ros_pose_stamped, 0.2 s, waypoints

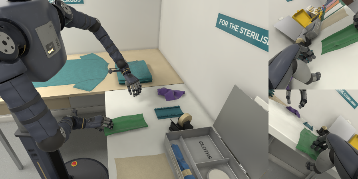R 280 65 848, 53 17 -83, 79 26 56, 42, tips 15 18 124, 21 75 125, 4 76 125, -13 76 122, -27 77 109. L 416 292 932, 20 -28 -94, -54 77 -34, 42, tips 15 -18 124, 21 -75 125, 4 -75 126, -13 -76 122, -28 -78 109. Base. Camera 496 -663 1611, -6 83 -56, 100 6 -1
right_pose: {position: {x: 0.2796, y: 0.0651, z: 0.8482}, orientation: {x: 0.561, y: 0.775, z: 0.236, w: 0.172}}
right_gripper: {position: 0.0421}
right_thumb: {thumb_x: 0.0152, thumb_y: 0.0183, thumb_z: 0.1243}
right_index: {index_x: 0.0212, index_y: 0.0752, index_z: 0.1253}
right_middle: {middle_x: 0.0039, middle_y: 0.0756, middle_z: 0.1250}
right_ring: {ring_x: -0.0128, ring_y: 0.0756, ring_z: 0.1219}
right_little: {little_x: -0.0271, little_y: 0.0774, little_z: 0.1091}
left_pose: {position: {x: 0.4165, y: 0.2921, z: 0.9323}, orientation: {x: -0.298, y: 0.939, z: -0.164, w: 0.053}}
left_gripper: {position: 0.0423}
left_thumb: {thumb_x: 0.0149, thumb_y: -0.0182, thumb_z: 0.1242}
left_index: {index_x: 0.0206, index_y: -0.0755, index_z: 0.1255}
left_middle: {middle_x: 0.0044, middle_y: -0.0755, middle_z: 0.1258}
left_ring: {ring_x: -0.0127, ring_y: -0.0759, ring_z: 0.1220}
left_little: {little_x: -0.0276, little_y: -0.0779, little_z: 0.1091}
base: {forward: 0.0000, left: 0.0000, turn_left: 0.000}

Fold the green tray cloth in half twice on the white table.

right_pose: {position: {x: 0.2735, y: 0.0635, z: 0.8481}, orientation: {x: 0.561, y: 0.775, z: 0.236, w: 0.171}}
right_thumb: {thumb_x: 0.0153, thumb_y: 0.0188, thumb_z: 0.1243}
right_middle: {middle_x: 0.0039, middle_y: 0.0756, middle_z: 0.1260}
right_little: {little_x: -0.0271, little_y: 0.0776, little_z: 0.1090}
left_pose: {position: {x: 0.4163, y: 0.2922, z: 0.9323}, orientation: {x: -0.298, y: 0.939, z: -0.164, w: 0.053}}
left_thumb: {thumb_x: 0.0150, thumb_y: -0.0179, thumb_z: 0.1242}
left_middle: {middle_x: 0.0041, middle_y: -0.0762, middle_z: 0.1254}
left_little: {little_x: -0.0275, little_y: -0.0780, little_z: 0.1090}
base: {forward: 0.0001, left: 0.0000, turn_left: 0.000}
